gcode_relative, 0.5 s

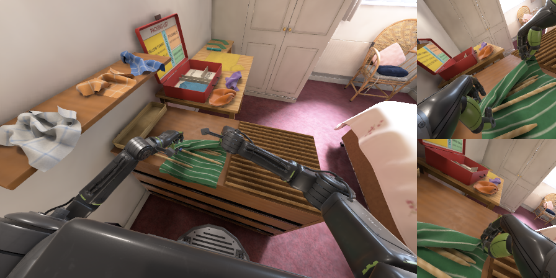R 534 42 780, 17 21 -96, 98 -10 15, 0, tips 16 45 122, 22 56 125, 4 54 124, -13 52 122, -28 53 110. L 463 233 780, 24 -22 -95, -96 11 -27, 17, tips 17 -25 107, 17 -69 108, 7 -43 74, -10 -40 66, -21 -39 60. Base. Head 12 50. Camera 97 18 1314, 63 13 -77, 21 -98 0

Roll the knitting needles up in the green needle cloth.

T2 G91 G1 X2.8 Y-11.7 Z-9.9 A1.2 B2.7 C-0.5 S15.6
